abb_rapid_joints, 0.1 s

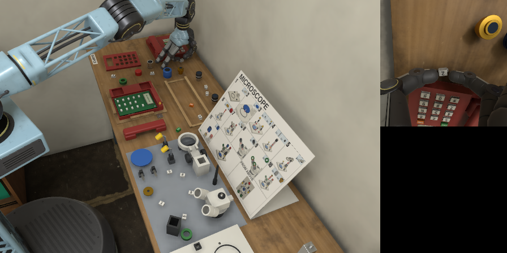R joints 1 80 34 39 -36 69 -147, 978 143 13, -1 0 -100, -98 22 1, 18, tips 0 -22 158, 30 125 157, 0 20 160, -30 122 159. Torso joints 493. Base. Camera 21 -802 933, 51 46 -72, 70 -71 5
MoveAbsJ [1.4,79.6,33.9,38.7,-36.0,68.7,-146.9], vmax, fine, tool0;
g_MoveTo 18.5;
Set_thumb [0.0,-22.2,157.7];
Set_index [30.3,124.5,156.6];
Set_middle [0.0,19.6,159.7];
Set_ring [-30.3,122.3,159.1];
Set_torso [492.7];
Set_base [0.0,0.0,0.0];

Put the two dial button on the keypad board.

MoveAbsJ [1.4,79.7,33.9,38.6,-36.1,68.6,-146.9], vmax, fine, tool0;
g_MoveTo 18.3;
Set_thumb [0.0,-22.1,157.8];
Set_index [30.3,124.6,156.5];
Set_middle [0.0,19.7,159.9];
Set_ring [-30.3,125.6,156.0];
